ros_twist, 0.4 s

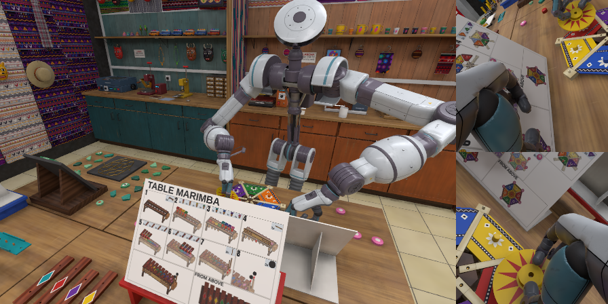R 540 -24 874, 1 0 -100, 77 64 1, 17, tips 24 31 134, 26 82 136, 9 55 80. L 540 354 911, 0 1 -100, -64 77 1, 16, tips 24 -33 133, 26 -84 135, 9 -54 93. Base. Camera 1234 590 1536, -68 -60 -43, -66 75 1

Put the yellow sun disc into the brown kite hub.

right_twist: {linear: {x: -0.204, y: 0.124, z: -0.024}, angular: {x: 0.00, y: 0.00, z: 0.00}}
right_gripper: {position: 0.002}
right_thumb: {thumb_x: 0.000, thumb_y: 0.000, thumb_z: 0.000}
right_index: {index_x: 0.000, index_y: 0.000, index_z: 0.000}
right_middle: {middle_x: 0.000, middle_y: 0.000, middle_z: 0.000}
left_twist: {linear: {x: 0.000, y: 0.000, z: 0.000}, angular: {x: 0.00, y: 0.00, z: 0.00}}
left_gripper: {position: 0.016}
left_thumb: {thumb_x: 0.000, thumb_y: 0.000, thumb_z: 0.000}
left_index: {index_x: 0.000, index_y: 0.000, index_z: 0.000}
left_middle: {middle_x: 0.000, middle_y: 0.000, middle_z: 0.000}
cmd_vel: {linear: {x: 0.000, y: 0.000}, angular: {z: 0.000}}
